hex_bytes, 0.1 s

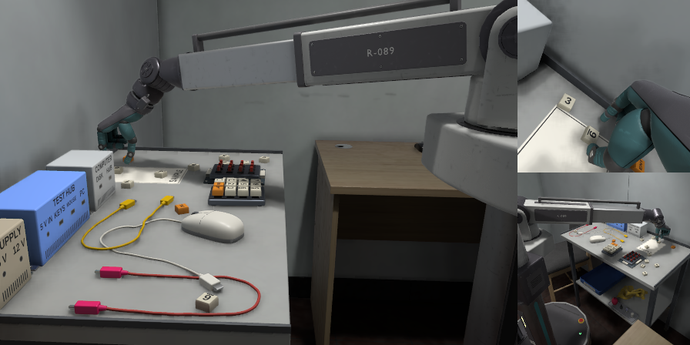R -341 314 1116, 0 100 0, -100 0 6, 19, tips 15 21 122, 15 74 123, 6 36 87, -8 32 78, -18 32 70. Base. Camera 350, 0 29 96, 100 -2 0

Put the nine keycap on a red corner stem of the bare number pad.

8037FA868800800800DA07FD83C8027F27AD801800800800800800800800800800800800800
